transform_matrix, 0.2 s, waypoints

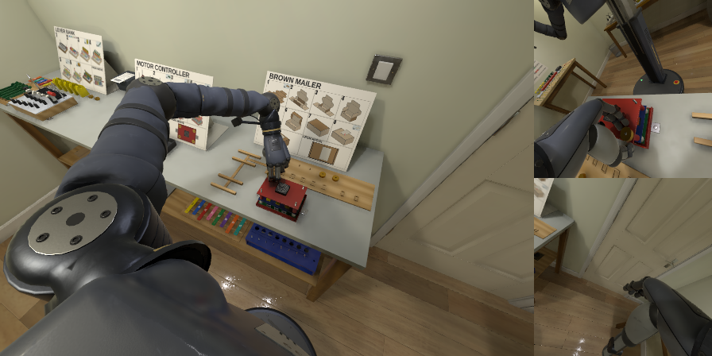R 358 -452 331, 0 0 -100, 100 0 0, 96, tips 15 -12 123, 21 106 124, 4 106 125, -13 107 122, -28 104 102. L 478 321 92, 2 2 -100, 59 80 3, 30, tips 14 -24 124, 24 -70 125, 6 -69 125, -10 -41 64, -22 -40 57. Base. Head 38 50. Camera 110 47 622, 50 40 -77, 62 -78 0
right matrix: 0.000 1.000 -0.001 0.358 1.000 0.000 0.001 -0.452 0.001 -0.001 -1.000 0.331; gripper: 0.096; thumb: 0.015 -0.012 0.123; index: 0.021 0.106 0.124; middle: 0.004 0.106 0.125; ring: -0.013 0.107 0.122; little: -0.028 0.104 0.102
left matrix: -0.804 0.595 0.016 0.478 0.595 0.803 0.025 0.321 0.002 0.030 -1.000 0.092; gripper: 0.030; thumb: 0.014 -0.024 0.124; index: 0.024 -0.070 0.125; middle: 0.006 -0.069 0.125; ring: -0.010 -0.041 0.064; little: -0.022 -0.040 0.057
base: 0.000 0.000 0.000
head: 0.670 0.880

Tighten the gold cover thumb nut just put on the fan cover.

right matrix: 0.000 1.000 0.000 0.357 1.000 0.000 0.001 -0.452 0.001 0.000 -1.000 0.331
left matrix: -0.986 0.165 0.003 0.477 0.165 0.986 0.030 0.323 0.002 0.030 -1.000 0.092; gripper: 0.031; thumb: 0.015 -0.024 0.124; ring: -0.010 -0.041 0.066; little: -0.021 -0.040 0.058
head: 0.667 0.880
